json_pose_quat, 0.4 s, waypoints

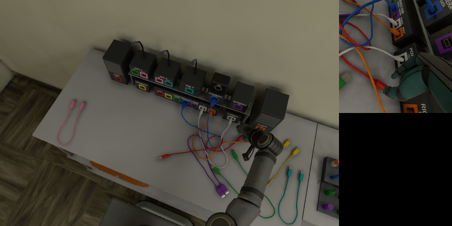R 590 -212 42, 11 -10 -99, 67 74 0, 10, tips 13 23 104, 13 57 105, 5 36 62. Base. Camera 164 -71 1000, 39 17 -91, 37 -93 -1
{"arm": {"position": [0.590, -0.212, 0.042], "rotation": [0.072, 0.361, 0.929, -0.028], "gripper": 0.010, "thumb": [0.013, 0.023, 0.104], "index": [0.013, 0.057, 0.105], "middle": [0.005, 0.036, 0.062]}, "base": [0.000, 0.000, 0.000]}

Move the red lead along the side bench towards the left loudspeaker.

{"arm": {"position": [0.590, -0.213, 0.020], "rotation": [0.075, 0.261, 0.962, -0.019], "gripper": 0.012, "thumb": [0.013, 0.022, 0.104], "index": [0.013, 0.056, 0.105], "middle": [0.005, 0.037, 0.062]}}
